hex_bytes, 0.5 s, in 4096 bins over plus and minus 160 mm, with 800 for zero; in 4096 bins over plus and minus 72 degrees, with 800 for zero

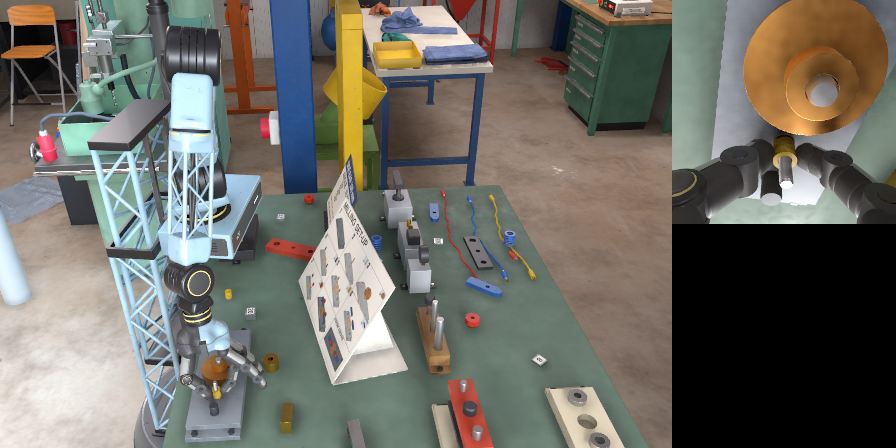R -302 1050 984, 11 98 -19, 97 -5 26, 14, tips 0 -19 176, 30 105 171, 0 18 178, -30 105 171. Base. Camera 1103, -1 53 85, 100 2 0

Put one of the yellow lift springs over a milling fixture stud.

7F57FD7D7800800800E4E8007B181680080080080086181F800800800800800800
